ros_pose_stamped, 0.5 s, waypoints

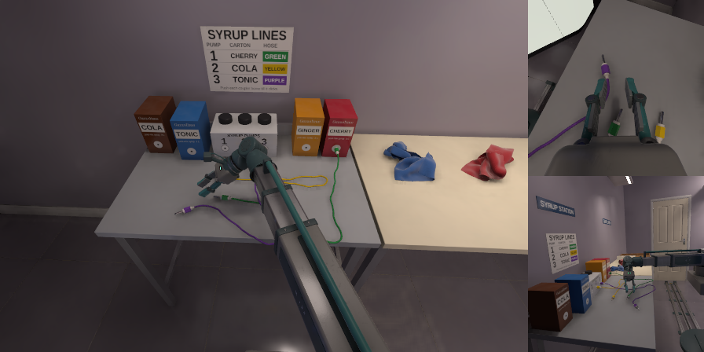R 603 404 903, -16 77 -62, 94 30 13, 30. Base. Head 2 44. Camera 37 173 1523, 72 3 -70, 4 -100 0
pose: {position: {x: 0.6032, y: 0.4040, z: 0.9033}, orientation: {x: -0.507, y: -0.744, z: -0.302, w: 0.314}}
gripper: {position: 0.0304}
base: {forward: 0.0000, left: 0.0000, turn_left: 0.000}
head: {pan: 0.036, tilt: 0.773}

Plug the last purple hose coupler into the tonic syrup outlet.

pose: {position: {x: 0.5886, y: 0.4223, z: 0.8806}, orientation: {x: -0.469, y: -0.782, z: -0.210, w: 0.352}}
base: {forward: 0.0000, left: -0.0001, turn_left: 0.000}
head: {pan: 0.037, tilt: 0.773}
